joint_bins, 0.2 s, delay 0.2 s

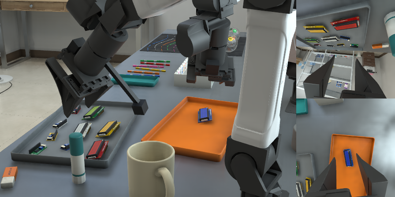R joints 61 23 88 82 109 -46, 276 -83 104, 18 -33 -93, -94 -34 -6, 60. L joints 9 -3 119 21 90 1, 444 242 109, 68 -10 -73, 13 99 -1, 60. Camera -25 872 401, 42 -85 -33, -90 -44 -1

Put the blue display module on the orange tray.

128 128 129 128 128 128 202 128 128 128 128 128 128 203
